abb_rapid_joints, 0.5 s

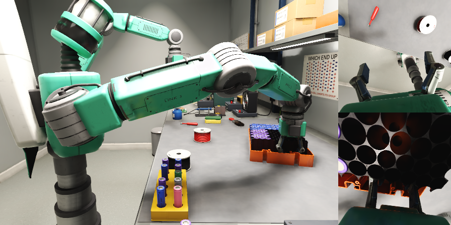R joints 110 21 34 49 -42 -71 -34, 683 -369 14, 0 0 -100, 70 -72 0, 31. L joints 155 -5 16 81 -2 -73 18, 524 145 260, 0 0 -100, 0 -100 0, 116. Torso joints 241. Base. Camera 1 -796 328, 44 87 -20, 89 -46 -3
T_ROB_R: MoveAbsJ [109.8,21.1,34.4,49.3,-42.0,-70.5,-34.3], vmax, fine, tool0;
T_ROB_R: g_MoveTo 30.7;
T_ROB_L: MoveAbsJ [154.6,-5.4,16.3,80.7,-2.4,-73.4,17.7], vmax, fine, tool0;
T_ROB_L: g_MoveTo 116.0;
Set_torso [241.5];
Set_base [0.0,0.0,0.0];

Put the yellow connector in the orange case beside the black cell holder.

T_ROB_R: MoveAbsJ [114.1,20.9,35.8,47.3,-41.9,-77.0,-34.4], vmax, fine, tool0;
T_ROB_R: g_MoveTo 70.7;
T_ROB_L: MoveAbsJ [154.6,-5.4,16.3,80.8,-2.4,-73.3,17.7], vmax, fine, tool0;
Set_torso [242.3];
Set_base [0.0,-0.2,0.0];
